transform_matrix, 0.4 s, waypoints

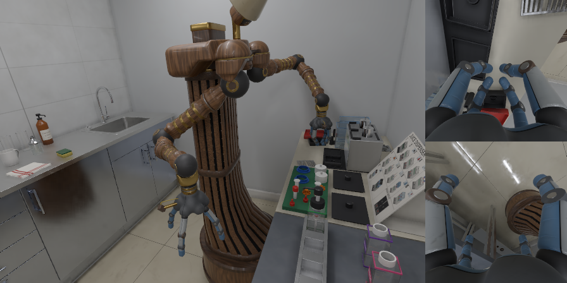R 2 -616 57, 0 0 -100, 0 100 0, 195, tips 0 -110 179, 109 0 179, 0 109 179, -109 0 179. L 470 331 79, 3 1 -100, -59 -81 -2, 28, tips 0 24 179, 24 0 178, 0 -24 179, -24 0 179. Base. Camera 383 -1243 695, -37 86 -36, 93 36 -9
right matrix: -1.000 0.000 -0.002 0.002 0.000 1.000 0.001 -0.616 0.002 0.001 -1.000 0.057; gripper: 0.195; thumb: 0.000 -0.110 0.179; index: 0.109 0.000 0.179; middle: 0.000 0.109 0.179; ring: -0.109 0.000 0.179
left matrix: 0.807 -0.590 0.026 0.470 -0.590 -0.807 0.009 0.331 0.016 -0.023 -1.000 0.079; gripper: 0.028; thumb: 0.000 0.024 0.179; index: 0.024 0.000 0.178; middle: 0.000 -0.024 0.179; ring: -0.024 0.000 0.179
base: 0.000 0.000 0.000

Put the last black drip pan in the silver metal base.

left matrix: 0.981 -0.195 0.017 0.461 -0.195 -0.981 0.011 0.368 0.014 -0.014 -1.000 0.081; thumb: 0.000 0.023 0.179; index: 0.024 0.000 0.179; middle: 0.000 -0.024 0.178; ring: -0.024 0.000 0.178
